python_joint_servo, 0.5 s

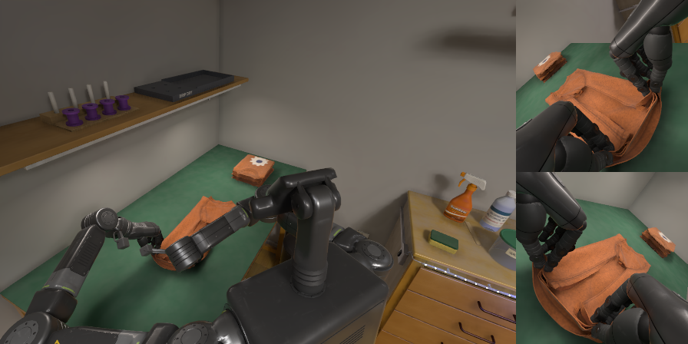R joints 99 -14 -94 91 -125 112 -50, 436 138 52, 12 2 -99, 87 -49 10, 0, tips 13 41 125, 22 51 126, 5 54 125, -13 47 121, -28 49 110. L joints 78 53 -63 87 111 -72 -48, 527 218 53, -5 -12 -99, -24 96 -10, 0, tips 15 -42 124, 22 -52 126, 6 -50 125, -12 -47 122, -28 -49 109. Torso joints 187. Base. Camera -154 277 776, 71 -47 -52, -51 -86 8
right.servo_j([1.733, -0.236, -1.648, 1.590, -2.176, 1.947, -0.874])
right.gripper.move(0.000)
right.move_thumb(0.013, 0.041, 0.125)
right.move_index(0.022, 0.051, 0.126)
right.move_middle(0.005, 0.054, 0.125)
right.move_ring(-0.013, 0.047, 0.121)
right.move_little(-0.028, 0.049, 0.110)
left.servo_j([1.364, 0.928, -1.099, 1.516, 1.940, -1.264, -0.831])
left.gripper.move(0.000)
left.move_thumb(0.015, -0.042, 0.124)
left.move_index(0.022, -0.052, 0.126)
left.move_middle(0.006, -0.050, 0.125)
left.move_ring(-0.012, -0.047, 0.122)
left.move_little(-0.028, -0.049, 0.109)
torso.move(0.187)
base.move(0.000, 0.000, 0.000)

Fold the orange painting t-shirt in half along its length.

right.servo_j([1.861, -0.164, -1.629, 1.621, -2.054, 1.905, -0.883])
right.move_thumb(0.021, 0.082, 0.101)
right.move_index(0.018, 0.027, 0.114)
right.move_middle(0.005, 0.044, 0.120)
right.move_ring(-0.013, 0.047, 0.122)
left.servo_j([1.467, 0.850, -1.100, 1.461, 1.919, -1.335, -0.730])
left.move_thumb(0.021, -0.081, 0.101)
left.move_index(0.018, -0.026, 0.113)
left.move_middle(0.005, -0.039, 0.119)
left.move_little(-0.028, -0.050, 0.109)
